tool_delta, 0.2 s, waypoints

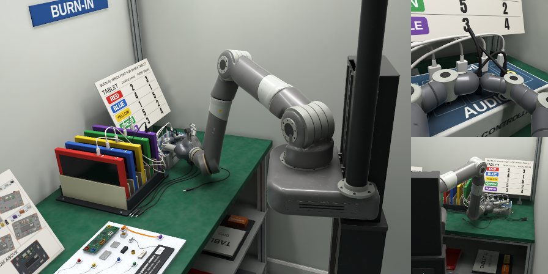R -186 761 1679, -55 -4 83, 83 0 55, 0, tips 0 -13 158, 30 102 173, 0 11 161, -30 101 173. Base. Camera 854, -2 41 91, 100 6 0

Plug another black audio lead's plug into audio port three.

R501500500500500500507t500496500i500519488m500504499r500519488 B500500500
